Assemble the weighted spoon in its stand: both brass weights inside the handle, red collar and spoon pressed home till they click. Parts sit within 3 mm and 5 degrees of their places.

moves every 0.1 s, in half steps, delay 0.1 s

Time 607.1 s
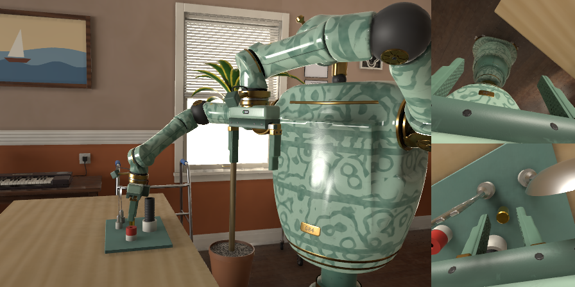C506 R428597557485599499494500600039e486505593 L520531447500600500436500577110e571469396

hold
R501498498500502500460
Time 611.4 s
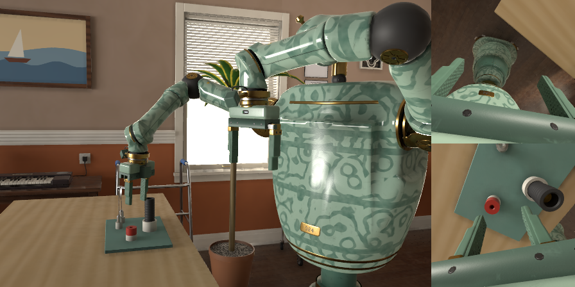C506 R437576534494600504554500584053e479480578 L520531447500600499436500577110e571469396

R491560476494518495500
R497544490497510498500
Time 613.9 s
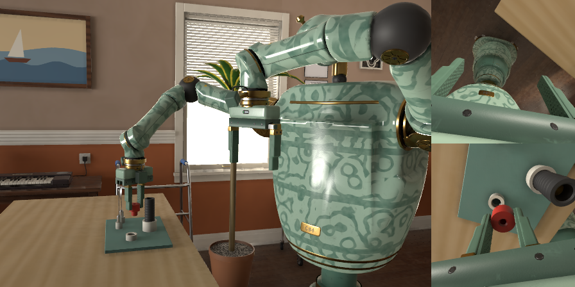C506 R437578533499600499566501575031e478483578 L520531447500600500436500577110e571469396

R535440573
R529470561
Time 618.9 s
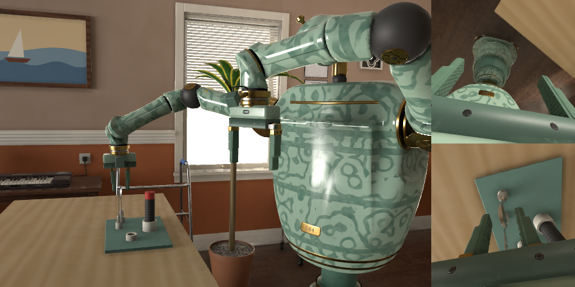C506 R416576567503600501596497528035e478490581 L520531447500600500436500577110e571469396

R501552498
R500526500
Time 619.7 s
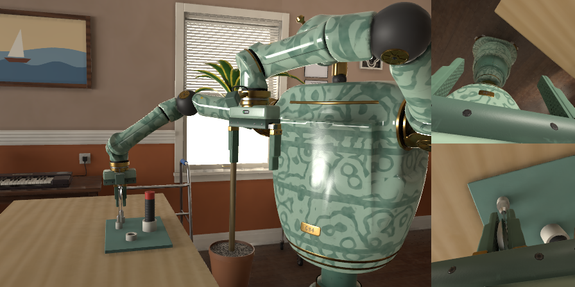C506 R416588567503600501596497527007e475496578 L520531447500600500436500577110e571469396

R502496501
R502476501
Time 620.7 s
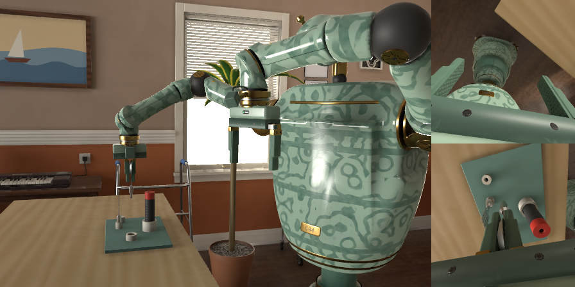C506 R428563559502600501596498527007e487476585 L520531447500600500436500577110e571469396

R571444458498502499500
R556470464
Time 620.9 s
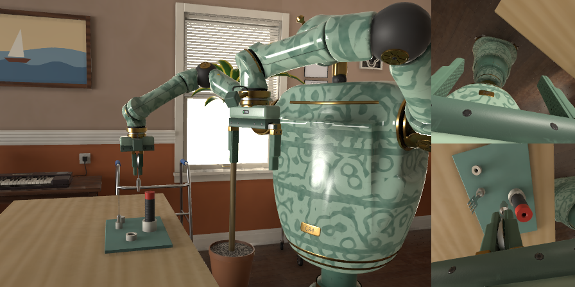C506 R436556555502600501596498527007e492468585 L520531447500600500436500577110e571469396

R538496476
R518506489
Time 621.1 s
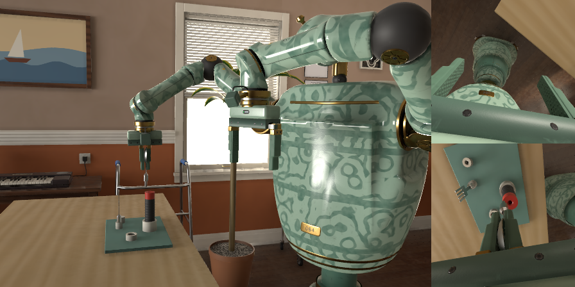C506 R442552551502600501596498527007e495463584 L521530447500600500436500577110e571469396

hold
hold
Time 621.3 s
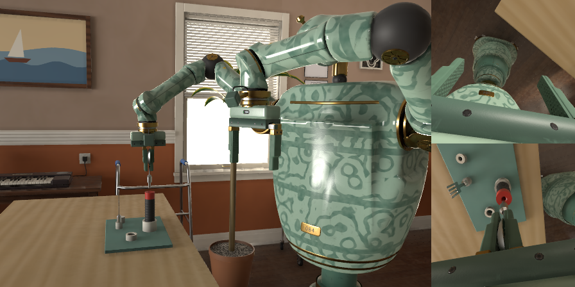C506 R444553549502600501596498526007e496462584 L520531447500600500436500577110e571469396

hold
R502510501
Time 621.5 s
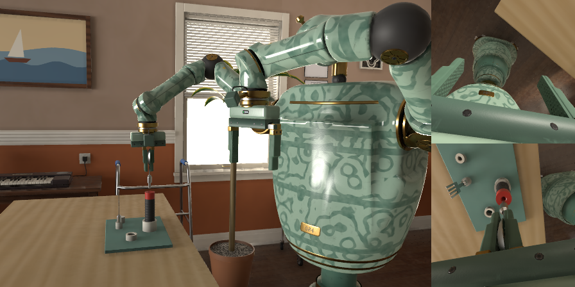C506 R444553549502600501596497526007e496462584 L520531447500600500436500577110e571469396

R502520504
R502526504
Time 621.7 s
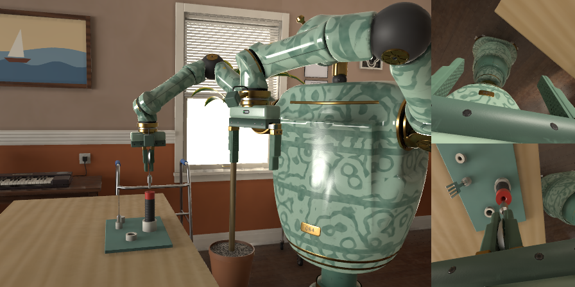C506 R445554550502600501596498526007e495463584 L521531447500600500436500577110e571469396

R502528504
R502530501
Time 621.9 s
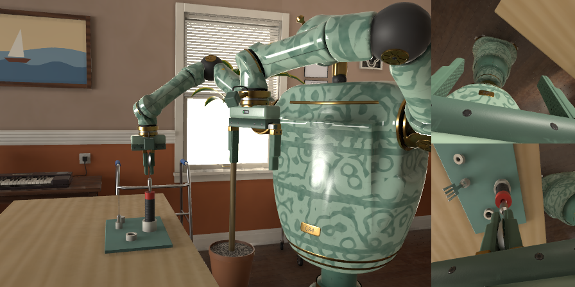C506 R445556550503600501596497526007e495464584 L520531447500600500436500577110e571469396

R500530500
R501530498
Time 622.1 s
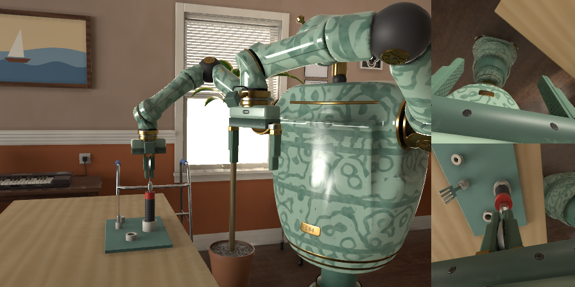C506 R445560550502600501596498526007e493466584 L520531447500600500436500577110e571469396

R502534501
R502538501
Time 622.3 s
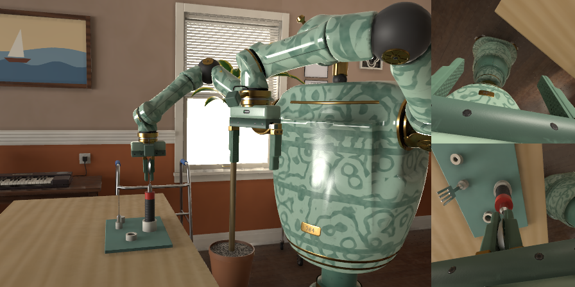C506 R445561550502600501596498526007e492467584 L521530447499600500436500577110e571469396

hold
R501522506
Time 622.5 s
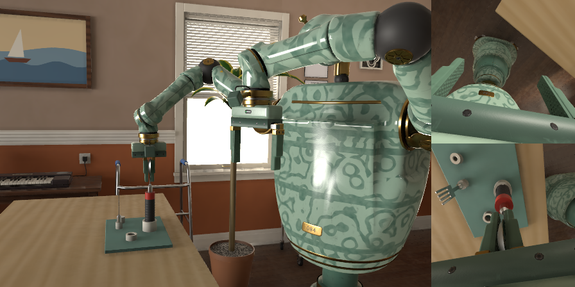C506 R445562550501600501596498527007e492467584 L521530447499600500436500577110e571469396

R501510506
R500500503
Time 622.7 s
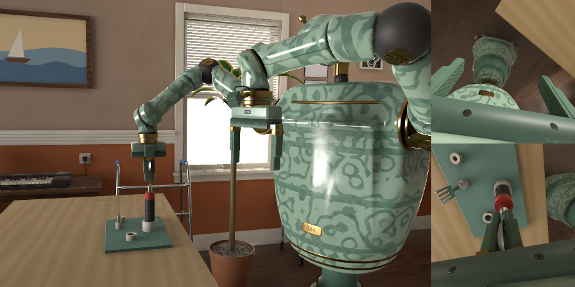C506 R445562550502600501596498527007e492467584 L521531447499600500436500577110e571469396

R502492501
R502490501
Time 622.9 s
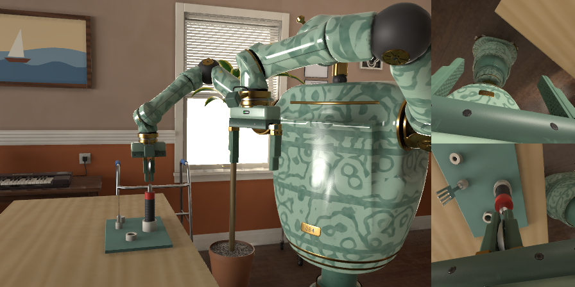C506 R445562550502600500596498526007e493467584 L521531447500600500436500577110e571469396

hold
hold
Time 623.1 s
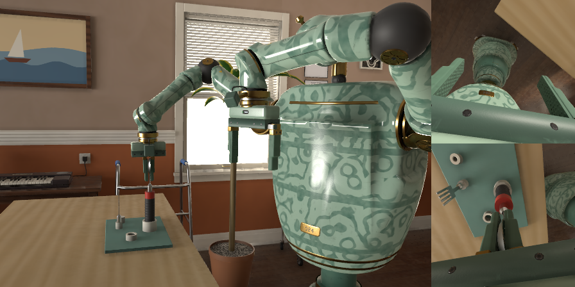C506 R444561550502600500596498526007e493466584 L520531447500600500436500577110e571469396

R502496501
R502498501
R502502501
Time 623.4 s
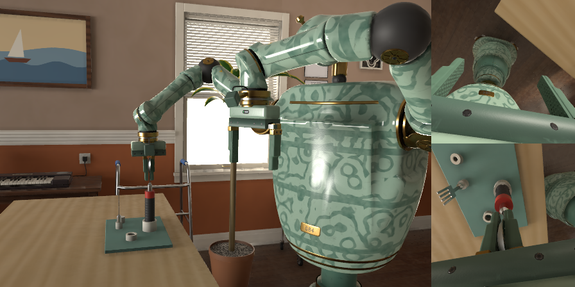C506 R445561550502600500596498526007e493466584 L520531447500600500436500577110e571469396

R502506501501500498527
R502504501
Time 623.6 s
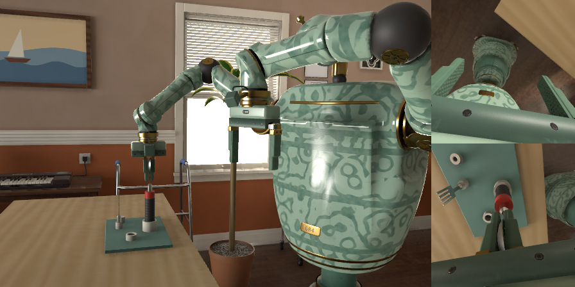C506 R445561550502600500596498526007e493466584 L520530447500600500436500577110e571469396

hold
hold
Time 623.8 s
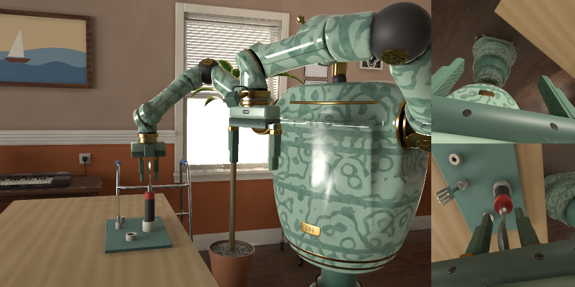C506 R445562550503600501596497526034e492467584 L520531447500600500436500577110e571469396

R500496500
R500474500
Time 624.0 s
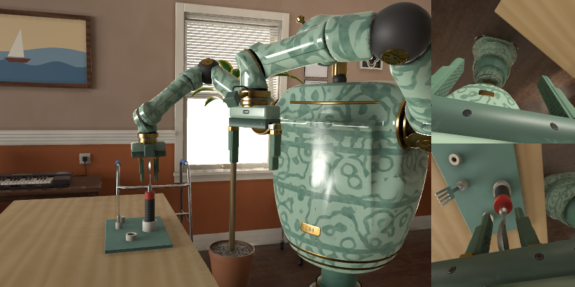C506 R445562550503600501596497526034e492467584 L520531447500600500436500577110e571469396

R500448500
R501422498
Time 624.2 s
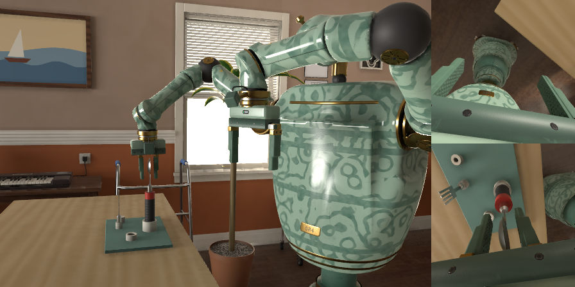C506 R444558550503600501596497526034e493465584 L520531447500600500436500577110e571469396

R504406498e537462500
R511402496500502500500e540474510
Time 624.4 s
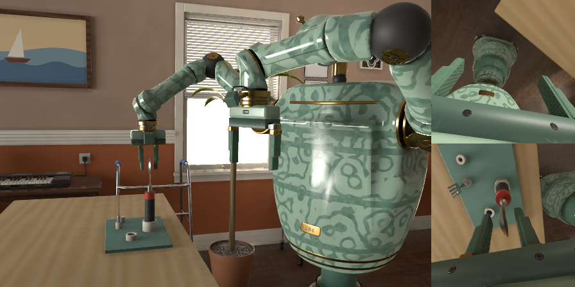C506 R444549550503600501596497526034e496461583 L520531447500600500436500577110e571469396

R523412492e540484520
R550438482e543488522
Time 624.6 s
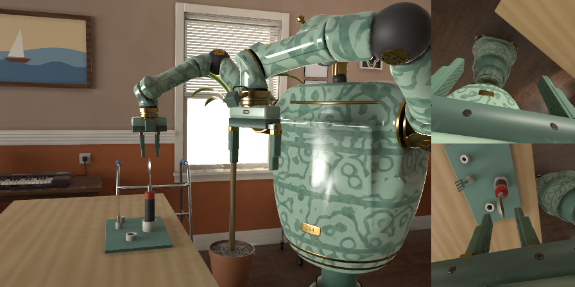C506 R446538549502600501597498526034e501458584 L521531447500600500436500577110e571469396

R573466475e548482516
R569488477e536492515
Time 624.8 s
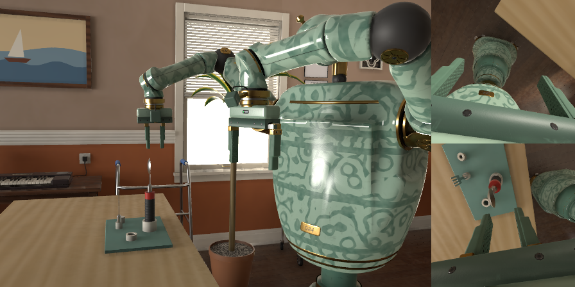C506 R452533548502600501597498526034e506457587 L520531447500600500436500577110e571469396

R550498482e521504518
R527502490e508508513
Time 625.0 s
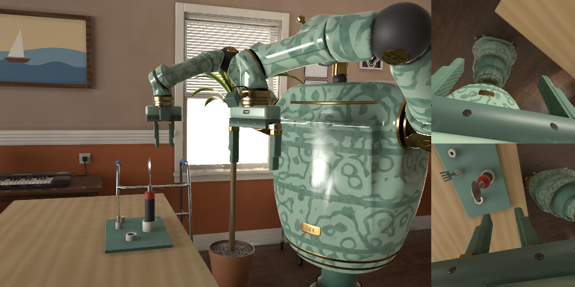C506 R459532545502600501597498526034e510455588 L521530447500600500436500577110e571469396

hold
hold
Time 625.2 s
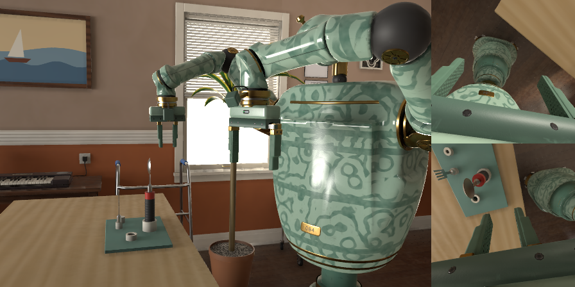C506 R461532545502600501597498526034e511456590 L520531447500600500436500577110e571469396

hold
hold
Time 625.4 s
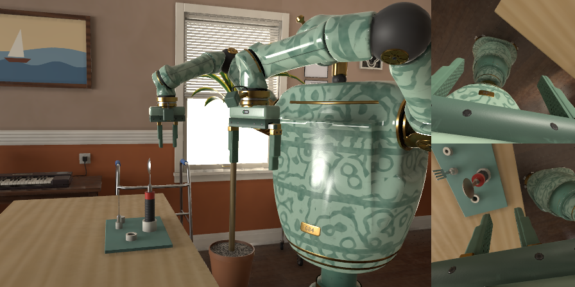C506 R461532544503600501597497526034e511456590 L520531447500600500436500577110e571469396

hold
hold
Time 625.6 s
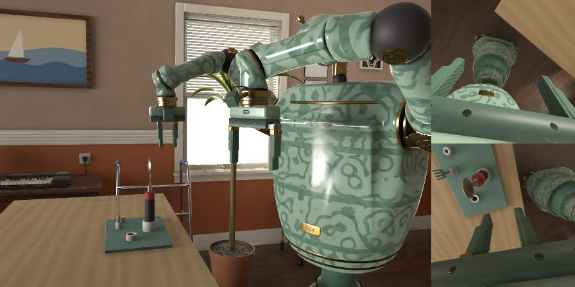C506 R461532544503600501597497526034e511456590 L521531447500600500436500577110e571469396

hold
hold
